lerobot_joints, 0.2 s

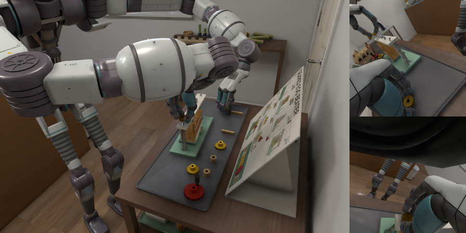R joints 100 10 -85 71 116 -104 -109, 641 102 166, -4 1 -100, -99 10 4, 19, tips 22 40 152, 33 80 154, 9 80 154. L joints 95 72 -99 89 129 -61 -91, 601 439 29, 0 -4 -100, -2 100 -4, 29, tips 22 -34 153, 34 -83 155, 9 -83 154. Torso joints 503. Base. Camera 1102 -402 605, -59 60 -54, 74 67 -6
{"right_j1.pos": 99.7, "right_j2.pos": 9.9, "right_j3.pos": -84.8, "right_j4.pos": 71.2, "right_j5.pos": 116.2, "right_j6.pos": -104.2, "right_j7.pos": -108.7, "right_grip.pos": 16, "right_thumb_x.pos": 22.0, "right_thumb_y.pos": 40.1, "right_thumb_z.pos": 152.1, "right_index_x.pos": 33.2, "right_index_y.pos": 79.9, "right_index_z.pos": 154.0, "right_middle_x.pos": 9.0, "right_middle_y.pos": 79.8, "right_middle_z.pos": 153.6, "left_j1.pos": 95.3, "left_j2.pos": 72.1, "left_j3.pos": -99.0, "left_j4.pos": 89.1, "left_j5.pos": 128.8, "left_j6.pos": -60.5, "left_j7.pos": -90.6, "left_grip.pos": 24, "left_thumb_x.pos": 21.7, "left_thumb_y.pos": -33.5, "left_thumb_z.pos": 153.1, "left_index_x.pos": 33.5, "left_index_y.pos": -83.5, "left_index_z.pos": 154.8, "left_middle_x.pos": 9.2, "left_middle_y.pos": -82.5, "left_middle_z.pos": 154.3, "t1.pos": 502.7, "forward.pos": 0.0, "left.pos": 0.0, "turn_left.pos": 0.0}

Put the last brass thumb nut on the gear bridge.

{"right_j1.pos": 99.7, "right_j2.pos": 9.9, "right_j3.pos": -84.8, "right_j4.pos": 71.2, "right_j5.pos": 116.2, "right_j6.pos": -104.2, "right_j7.pos": -108.7, "right_grip.pos": 4, "right_thumb_x.pos": 22.7, "right_thumb_y.pos": 47.4, "right_thumb_z.pos": 150.1, "right_index_x.pos": 32.5, "right_index_y.pos": 75.6, "right_index_z.pos": 152.8, "right_middle_x.pos": 8.9, "right_middle_y.pos": 76.2, "right_middle_z.pos": 152.5, "left_j1.pos": 95.3, "left_j2.pos": 72.1, "left_j3.pos": -99.0, "left_j4.pos": 89.1, "left_j5.pos": 128.8, "left_j6.pos": -60.5, "left_j7.pos": -90.6, "left_grip.pos": 24, "left_thumb_x.pos": 21.7, "left_thumb_y.pos": -31.9, "left_thumb_z.pos": 153.3, "left_index_x.pos": 33.5, "left_index_y.pos": -84.0, "left_index_z.pos": 154.9, "left_middle_x.pos": 9.2, "left_middle_y.pos": -77.5, "left_middle_z.pos": 154.5, "t1.pos": 502.7, "forward.pos": 0.0, "left.pos": 0.2, "turn_left.pos": 0.0}
